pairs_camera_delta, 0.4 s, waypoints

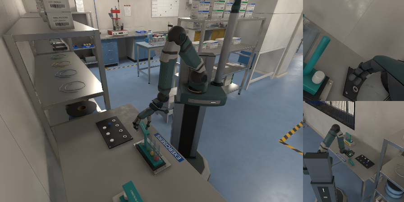R -60 169 982, -19 93 32, -88 -2 -47, 51, tips 15 14 125, 24 79 125, 7 80 125. Base. Camera 1587, 1 -86 -52

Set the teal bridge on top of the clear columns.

position x=+8 y=-15 z=+90 rotation rx=+10.8 ry=+9.1 rz=-7.3 grip=+2 thumb thumb_x=+0 thumb_y=-2 thumb_z=+0 index index_x=+0 index_y=+1 index_z=+0 middle middle_x=+0 middle_y=+1 middle_z=+0 | base forward=+0 left=+0 turn_left=+0.0
